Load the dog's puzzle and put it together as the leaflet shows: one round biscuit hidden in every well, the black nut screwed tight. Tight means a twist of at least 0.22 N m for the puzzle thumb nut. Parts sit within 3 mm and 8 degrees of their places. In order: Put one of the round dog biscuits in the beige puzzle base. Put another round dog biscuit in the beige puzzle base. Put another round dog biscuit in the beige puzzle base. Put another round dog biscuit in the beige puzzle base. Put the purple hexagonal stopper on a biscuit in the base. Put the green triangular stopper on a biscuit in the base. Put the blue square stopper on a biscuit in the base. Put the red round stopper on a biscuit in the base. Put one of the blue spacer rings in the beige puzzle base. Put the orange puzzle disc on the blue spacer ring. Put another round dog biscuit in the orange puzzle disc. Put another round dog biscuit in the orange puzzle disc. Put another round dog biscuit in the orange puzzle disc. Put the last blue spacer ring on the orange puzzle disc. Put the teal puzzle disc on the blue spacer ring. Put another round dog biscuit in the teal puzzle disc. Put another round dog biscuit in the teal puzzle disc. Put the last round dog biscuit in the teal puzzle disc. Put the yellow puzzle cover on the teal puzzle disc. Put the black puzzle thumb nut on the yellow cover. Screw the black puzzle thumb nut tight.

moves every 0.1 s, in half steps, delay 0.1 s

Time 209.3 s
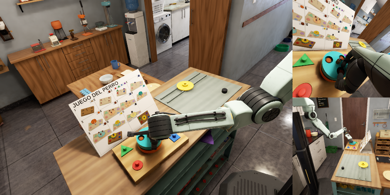C537 R489654366488599501509500600014t522532629i523578631m508552586r487548577e582602352

hold
Rm500500501
Rr500500501
hold
Rt500499500i500502499
R500494500t500495500i500505499
R502486500500498500500t499492501i499508500
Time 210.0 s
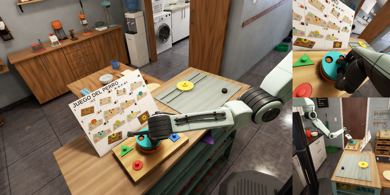C537 R489654366488599501509500600015t523532629i523580631m508552589r487548580e582602352

R502484500500494498500t499490503i498510503
R502486500500490498500t497490508i498509508
R502486502498488498500t497490513i498507511
R504486501498486498500t499491514i499506513
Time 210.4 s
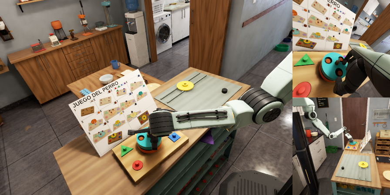C537 R490651366489599500504500600034t520519635i521593637m508552589r487548580e583603352

R504486501498484496500t500495509
R504488501498480496500i500503505
R504488501497478494500t500499502i500503502
R506488501497476494500t500500501
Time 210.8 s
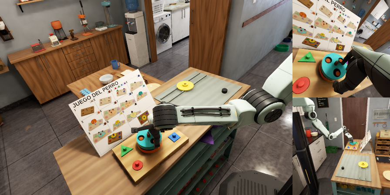C537 R491648366491600497492502600044t520512647i520599648m508552589r487548580e586605353

R506488501497474494500t500499501
R506492499497472494500t500499500
R506492499497470494500
R506490501495468495500
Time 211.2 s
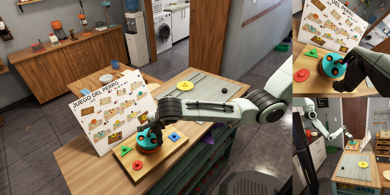C537 R492646366497600494470505595046t520512648i520601649m508552589r487548580e589607355

R508490501495466493500
R508492501495466493500
R506494501495466493500
R508494501497466492500
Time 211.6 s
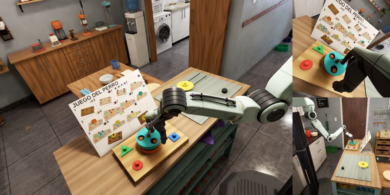C537 R494644366505599491447511584047t520511648i520601649m508552589r487548580e592610358

R508494499497464492500
R508494499495464495500
R508496501495466495500
R508496499495466493500
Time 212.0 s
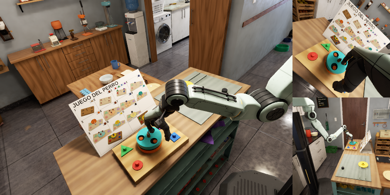C537 R496643366512599490429515569047t520511648i520601649m508552589r487548580e594611360

R506498499495466493500
R506496499495468493500
R508498499495470493500
R506498499497472494500
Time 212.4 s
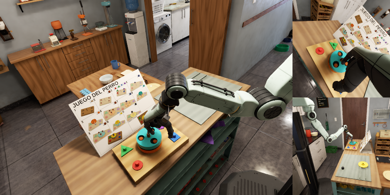C537 R498642366520598491415522548047t520511648i520601649m508552589r487548580e595611363

R506498499497472494500
R506498499495474495500
R504500499496478497500
R504502499498480496500
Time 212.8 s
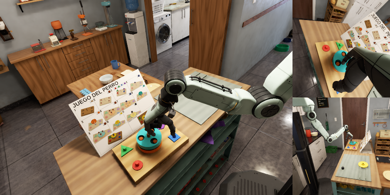C537 R500642366526596494407527526047t520511648i520601649m508552589r487548580e594610365

R504502499498482496500
R504502499498484496500
R504502499498488496500
R502502500500492498500
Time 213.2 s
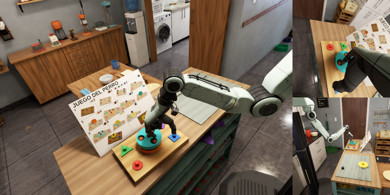C537 R501642366530595496405530513047t520511648i520601649m508552589r487548580e593610366

R502504500500494498500
R502506500
R500508500500498500500
R500512500
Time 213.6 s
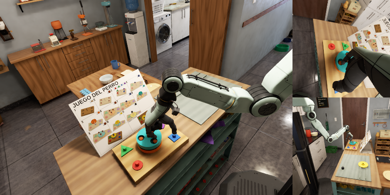C537 R501643366531595497405531510047t520511648i520601649m508552589r487548580e593610366

R502516500
R500516500
R500512500
R500508500
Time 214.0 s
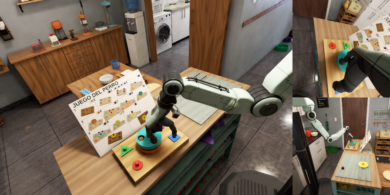C537 R501646366531595497405531509047t520511648i520601649m508552589r487548580e594610366

R494502499
R488498498
R486494498i499500500
R486494498
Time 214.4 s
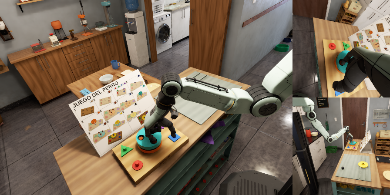C537 R499647365531595497405531509046t520511648i520601649m508552589r487548580e593610366

R490492499
R494490499
R496492501
hold
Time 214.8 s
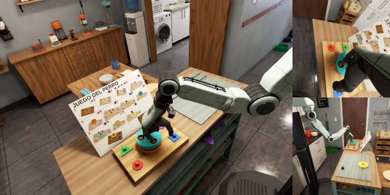C537 R497645365531595497405531509046t520511648i519601649m508552589r487548580e590609366

hold
hold
R502486500
R502476500
R500482500
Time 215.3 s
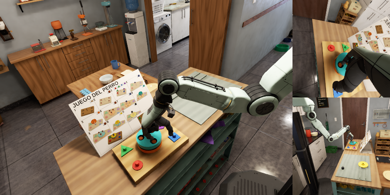C537 R497644365531595497405531509046t520511648i519601649m508552589r487548580e590608366

hold
hold
hold
R512506496
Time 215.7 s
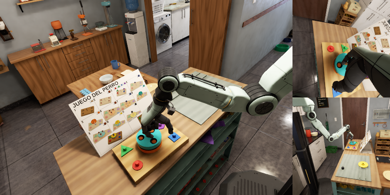C537 R497642365531595497405531509046t520511648i519601649m508552589r487548580e589608366

R519512493
R515514494
R506512497
R500516500
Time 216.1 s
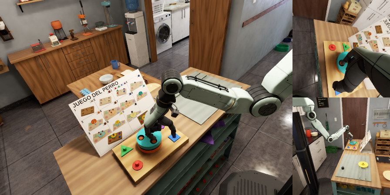C537 R500644364530595497405531509046t520511648i519601649m508552589r487548580e592610365

R498518500
R500514500
R500508500
R498502502
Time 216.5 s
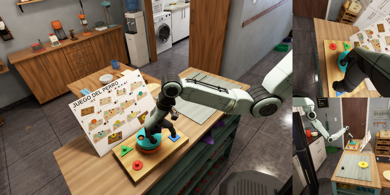C537 R500647364531595497405531509046t520511648i519601649m508552589r487548580e593610365

R495496505i501501500
R493494505
R493494505
R495492505
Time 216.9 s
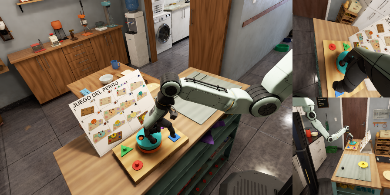C537 R499646365531595497405531509047t520511648i520601649m508552589r487548580e592610366

R498488502
R500480500
R500476500
R498482500
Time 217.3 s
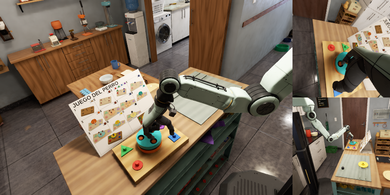C537 R498643365531595497405531509047t520511648i520601649m508552589r487548580e591609366

hold
hold
hold
R483504496
R465506494
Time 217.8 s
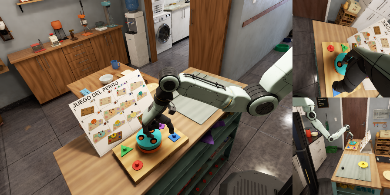C537 R498642365531595497405531509047t520511648i520601649m508552589r487548580e590608366

R457506491
R461504493
R477506495
R494510499
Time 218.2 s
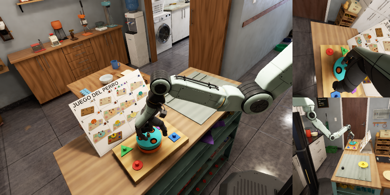C537 R490643364531595497405531509047t520511648i520601649m508552589r487548580e583604365

R502514500
R502516500
R500514500
R498510500
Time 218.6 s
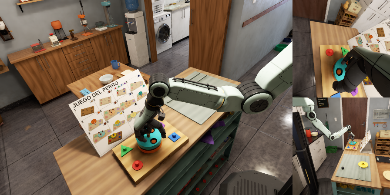C537 R489645364531595497405531509047t520511648i520601649m508552589r487548580e584604365

Ri499500500
R502502502
R506502499
R506502499
